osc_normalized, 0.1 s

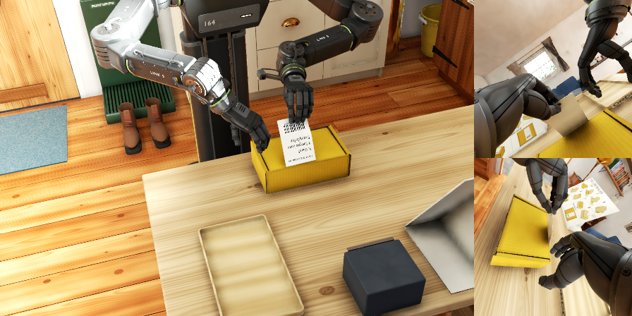R 627 -117 132, 0 0 -100, 57 82 0, 48, tips 12 9 104, 17 70 105, 3 70 105, -11 70 102, -23 72 91. L 624 -4 166, 63 -25 -73, -73 10 -67, 0, tips 13 -34 104, 18 -43 105, 4 -42 104, -10 -41 102, -23 -40 92. Base. Camera 1609 -421 896, -76 21 -62, 32 95 -7

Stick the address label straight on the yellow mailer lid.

[0.000, 0.000, 0.000, 0.000, 0.000, 0.000, -0.19, 0.000, 0.000, 0.000, 0.000, 0.000, 0.000, 0.000, 0.000, 0.000, 0.000, 0.000, 0.000, 0.000, 0.000, 0.000, -0.038, -0.002, -0.035, 0.000, 0.000, 0.000, 1.00, 0.000, 0.000, 0.000, 0.000, 0.000, 0.000, 0.000, 0.000, 0.000, 0.000, 0.000, 0.000, 0.000, 0.000, 0.000, 0.000, 0.000, 0.000]
